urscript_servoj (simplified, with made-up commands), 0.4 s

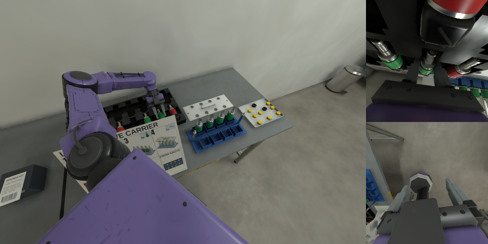R joints 130 75 69 98 -26 -136 93, 459 -419 332, 0 0 -100, -33 -95 0, 94. L joints 97 76 52 79 -18 -98 -99, 396 440 43, -28 -55 -79, 89 -45 0, 37. Torso joints 824. Base. Head 38 56. Camera 107 44 668, 44 34 -83, 61 -79 0
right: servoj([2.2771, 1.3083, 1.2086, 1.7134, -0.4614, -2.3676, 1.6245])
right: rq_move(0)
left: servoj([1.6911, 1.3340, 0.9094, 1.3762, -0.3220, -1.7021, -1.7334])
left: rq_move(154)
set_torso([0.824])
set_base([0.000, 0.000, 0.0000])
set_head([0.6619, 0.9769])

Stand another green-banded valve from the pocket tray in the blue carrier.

right: servoj([2.2773, 1.3105, 1.2088, 1.7138, -0.4620, -2.3680, 1.6232])
left: servoj([1.9506, 1.5376, 0.9835, 1.7539, -0.6558, -1.7831, -1.3292])
left: rq_move(254)
set_base([0.000, 0.000, 0.0004])
set_head([0.6599, 0.9767])
